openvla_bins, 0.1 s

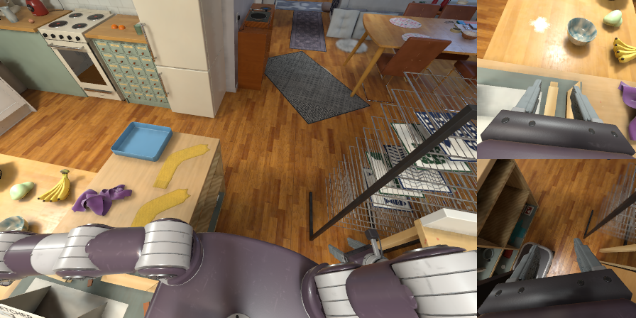R 359 303 658, -16 4 99, 96 -24 16, 66. L -813 395 702, -63 33 71, 24 -78 57, 58. Base. Camera 925, 0 -59 -81

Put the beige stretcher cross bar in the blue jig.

128 128 128 128 128 128 180 134 135 135 128 128 128 100 128 128 128
